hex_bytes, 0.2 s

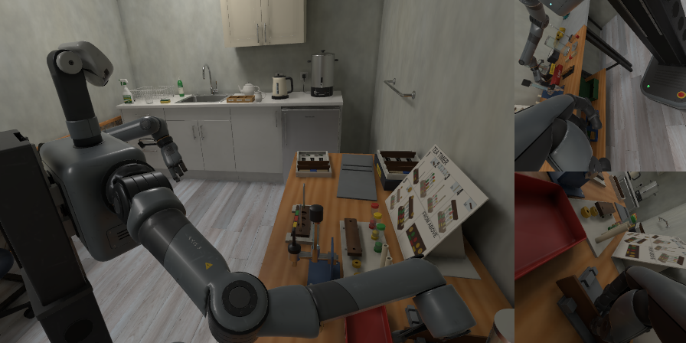R 375 623 452, 42 90 -5, 14 -1 99, 0, tips 16 38 123, 24 54 125, 6 54 124, -13 40 64. L -352 488 1090, 21 94 26, -42 -15 89, 25, tips 18 -18 107, 27 -75 109, 6 -44 75, -13 -40 67. Base. Camera 662, -3 41 91, 100 6 0

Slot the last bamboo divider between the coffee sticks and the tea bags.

7EA7FF7D6800800800FFF8008008008007F27FB8007F17FD7FF8017DD800800800800800800BCD800800800800800800800800800800800800800800800
